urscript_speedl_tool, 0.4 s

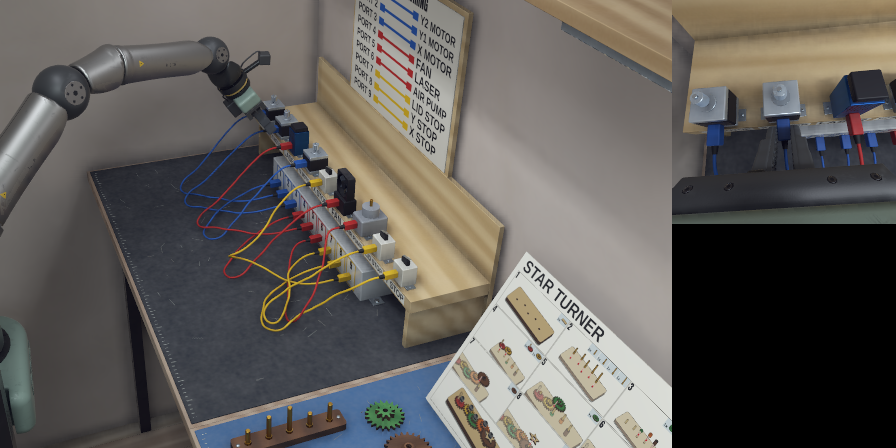R -113 882 1781, 52 82 23, 40 0 -92, 15. Camera 1025, 2 54 84, 100 -4 0

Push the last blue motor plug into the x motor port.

speedl(in_tool([-0.004, -0.002, -0.002, 0.00, -0.01, -0.01]), a=5)
rq_move(186)
